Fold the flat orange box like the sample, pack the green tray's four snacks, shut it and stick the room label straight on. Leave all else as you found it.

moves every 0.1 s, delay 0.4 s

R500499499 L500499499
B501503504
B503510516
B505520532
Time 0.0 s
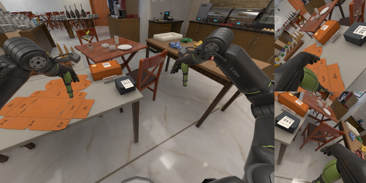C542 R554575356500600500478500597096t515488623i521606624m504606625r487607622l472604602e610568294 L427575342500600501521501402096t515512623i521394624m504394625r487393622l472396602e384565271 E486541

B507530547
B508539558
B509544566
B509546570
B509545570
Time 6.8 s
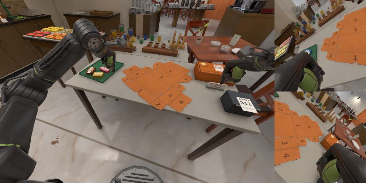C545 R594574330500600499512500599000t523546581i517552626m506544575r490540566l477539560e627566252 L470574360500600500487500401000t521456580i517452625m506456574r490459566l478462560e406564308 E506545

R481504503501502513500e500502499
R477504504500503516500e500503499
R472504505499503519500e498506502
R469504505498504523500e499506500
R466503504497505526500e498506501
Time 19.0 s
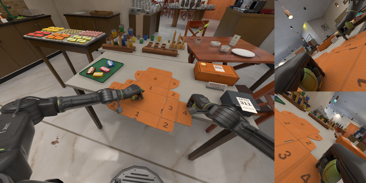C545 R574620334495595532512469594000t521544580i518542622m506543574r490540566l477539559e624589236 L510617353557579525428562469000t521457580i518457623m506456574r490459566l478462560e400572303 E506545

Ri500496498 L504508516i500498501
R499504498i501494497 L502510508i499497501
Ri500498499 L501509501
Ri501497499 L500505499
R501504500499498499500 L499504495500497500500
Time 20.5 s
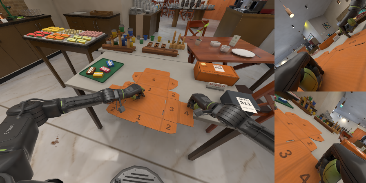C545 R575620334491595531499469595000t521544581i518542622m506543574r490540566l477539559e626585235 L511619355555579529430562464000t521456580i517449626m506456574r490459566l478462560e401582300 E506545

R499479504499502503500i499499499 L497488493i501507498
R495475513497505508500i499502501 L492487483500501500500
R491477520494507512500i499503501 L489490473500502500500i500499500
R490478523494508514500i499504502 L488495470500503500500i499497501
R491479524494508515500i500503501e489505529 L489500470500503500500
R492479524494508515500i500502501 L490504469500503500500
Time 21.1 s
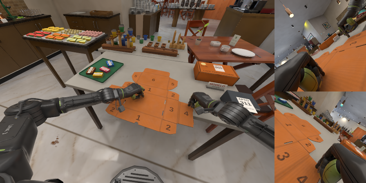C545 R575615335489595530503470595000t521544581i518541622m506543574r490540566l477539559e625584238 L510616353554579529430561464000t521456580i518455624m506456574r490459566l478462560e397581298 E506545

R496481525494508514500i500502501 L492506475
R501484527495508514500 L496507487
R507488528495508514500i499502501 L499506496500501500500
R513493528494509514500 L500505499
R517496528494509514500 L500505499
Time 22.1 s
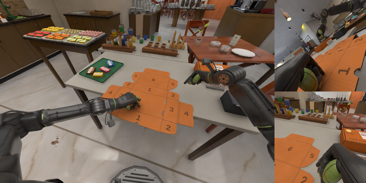C545 R575600363447583519539503592000t521544581i517548625m506543574r490540566l477539559e614588264 L503619336556579526428562468000t521456580i517452625m506456574r490459566l478462560e389585288 E506545

hold
hold
hold
hold
hold
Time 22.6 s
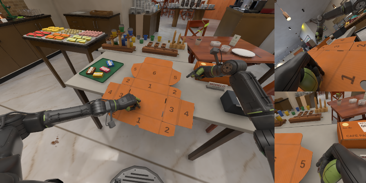C545 R582599374434573520547518586000t521544580i517548625m506543574r490540566l477539559e610587271 L503621336556579526428561468000t521456580i517452625m506456574r490459566l478462560e390586287 E506545

R500499500
hold
hold
hold
R495504503498501506500 L500502499
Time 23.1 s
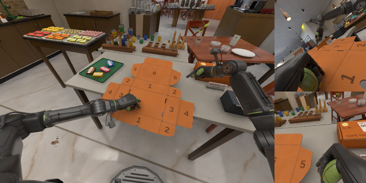C545 R582599374435573520547518586000t521544580i517548625m506543574r490540566l477539559e610587271 L503621336556579526428561468000t521456580i517452625m506456574r490459566l478462560e390586288 E506545

R490510507496502512500 L500504499
R487514507494503515500 L500504499i500501500
R487512506493503516500
R487508504493504516500
R487504504493505516500
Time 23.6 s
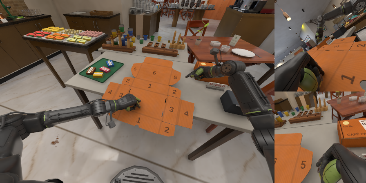C545 R580601376429568519546524585000t521544580i517548625m506543574r490540566l477539559e607588273 L503622336556579526428561468000t521456580i517451625m506456574r490459566l478462560e390586288 E506545

R487500504492505515500
R488498504492505514500 L500500500
R488495503492505513500 L501498505
R490494503493504511500 L503495511
R494494504497502507500 L504494515
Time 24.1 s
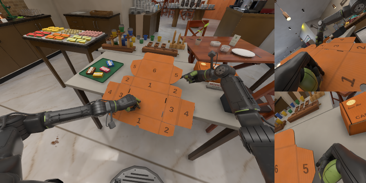C545 R572605379413546518542548577000t521544581i517548625m506543574r490540566l477539559e602591277 L503622336556579526428562468000t521456580i517452625m506456574r490459566l478462560e390586287 E506545

R498497504 L505495516
R501498504502499500500 L505497518
R501498504 L505500520500499500500i500498501
R502499505501499500500i500499500 L505503521
R502499505501499500500i500498499 L504506521
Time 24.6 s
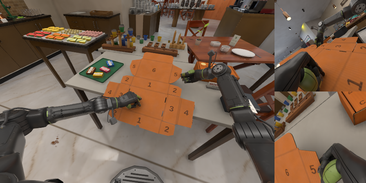C545 R568602381408533520537561570000t521544580i517548625m506543574r490540566l477539559e599590280 L505620341556579525428562468000t521456580i518456623m506456574r490459566l478462560e392583292 E506545

R502499506502499500500 L504509520i499494502
R501498506 L503511518
R500498505501499500500i500501500 L502513512i498490504
R500498505502499500500 L500515506i498490504
Li498492503
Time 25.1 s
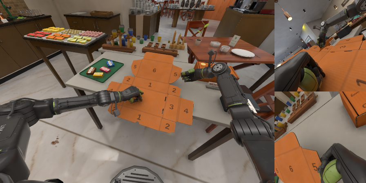C545 R569602384408533519536559572000t521544580i517547624m506543574r490540566l477539559e597589283 L509617350557578526429563468000t521456580i519459622m506456574r490459566l478462560e397578299 E506545

hold
Li499499500
Ri500502501 Li499498501
R500497498501500500500 Li500501500
R495488487506499499500
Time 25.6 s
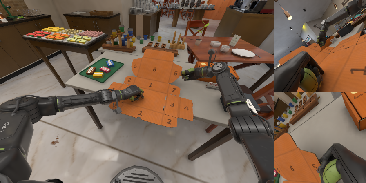C545 R569601386407533519535557574000t521544580i517547624m506543574r490540566l477539559e596588284 L509619352557578526429563468000t521456580i517448626m506456574r490459566l478462560e399577300 E506545

R490478475513498498500i500498499 L501508499i500501500
R488477470515497498500i500496499e521519468 L502508498501495499500i500501500
R489481469515497498500i500495498e518517470 L502508497502490498500i500502499
R489484468515497497500e515516470 L500509497502487497500i500503499
R489486467516496497500 L500509497503486497500i500501499
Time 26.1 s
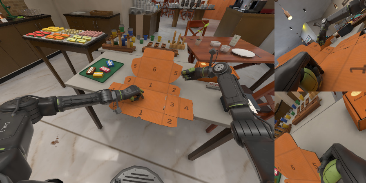C545 R567597381408532521535549579000t521544580i517551626m506543574r490540566l477539559e600592277 L509619352557578526429563468000t521456580i517448626m506456574r490459566l478462560e399578300 E506545

R489489466516495497500i501495498 L500509498503486496500i500503499
R489492466515495497500 L500509498503486496500
R489496466515494495500 L500509498503485496500i500505499
R489499466514494493500 L500509498503485497500
R488504466510494493500 L500510499501489498500t501501500
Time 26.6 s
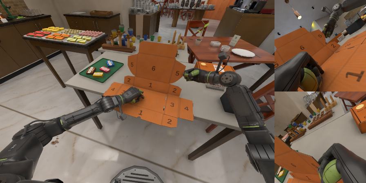C545 R561589364408532524532523592000t521544581i517549625m506543574r490540566l477539559e608601261 L509620352556572542442570458000t521456580i516447626m506456574r490459566l478462560e403606283 E506545

R488508467505494493500 Li501506498
R488513470501495494500t501501499 Li501507497
R489516472499495495500 Lt502502501i501508497
R489519473498494495500i500495499 Li501507498
R489521476499494495500 Lt502502501i501508497
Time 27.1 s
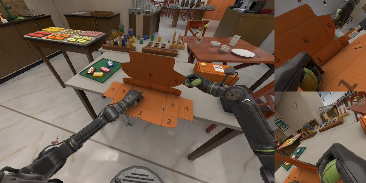C545 R555589346410537522524500597000t521543581i517548624m506543574r490540566l477539559e612605246 L509619352551567554454574451000t520455580i516448626m506456574r490459566l478462560e413622270 E506545

R493515484
R497506494499499499500i500496499 Li501508497
Rt499500500 L499511500i501509497
Ri500500499 Li502511496
Ri500499499 Lt501502501
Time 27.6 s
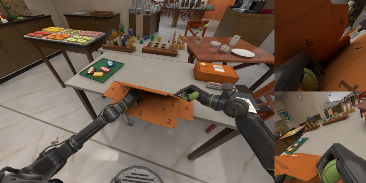C545 R550598333412544514515499599000t522544580i518545624m506543574r490540566l477539559e614605235 L509619352551567554455574451000t521456580i517448625m506456574r490459566l478462560e413622270 E506545

Li502512495
Ri499500500 Li502513495
Li502514495
Ri500501500 Li503515494
Ri499502501
Lt500501500i503515493
hold
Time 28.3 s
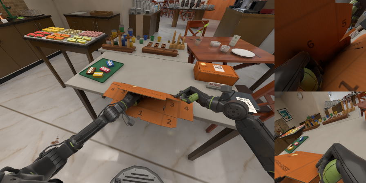C545 R550599332412545514515500599000t521544580i518545623m506543574r490540566l477539559e614605235 L509619352551567554455574451000t521456581i517450625m506456574r490459566l478462560e413622270 E506545

Ri499502501
Ri499503501 Li502513494
L498512499500499500500t501500500i502512495
hold
Li502512495
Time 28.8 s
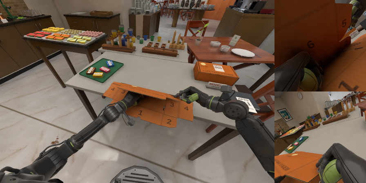C545 R550599332412545514515500599000t521544580i517546624m506543574r490540566l477539559e614605235 L509619352550567554455574451000t521457580i517451625m506456574r490459566l478462560e413622270 E506545

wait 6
Lt500501501
hold
hold
hold
hold
R502495505500501501500
R507488511501502502500
R512483519501503503500 Lt501501500
